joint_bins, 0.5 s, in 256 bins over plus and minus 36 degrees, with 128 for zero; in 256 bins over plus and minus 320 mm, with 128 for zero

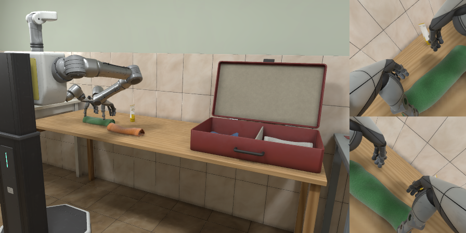R joints 78 37 -107 116 24 -72 115, 594 -19 78, 7 0 -100, 99 8 7, 90, tips 10 -2 134, 25 104 135, 7 104 135, -11 104 131. L joints 68 57 -101 120 15 -60 100, 600 150 79, 7 0 -100, -98 16 -7, 89, tips 10 2 134, 25 -103 136, 6 -103 135, -11 -104 131. Torso joints 741. Base. Camera -932 -1300 518, 89 41 -22, 43 -90 3

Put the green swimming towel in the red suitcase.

115 118 119 111 111 135 135 220 128 128 128 128 128 128 128 128 128 128 128 128 111 120 124 111 104 135 139 219 128 128 128 128 128 128 128 128 128 128 128 128 128 128 128 128
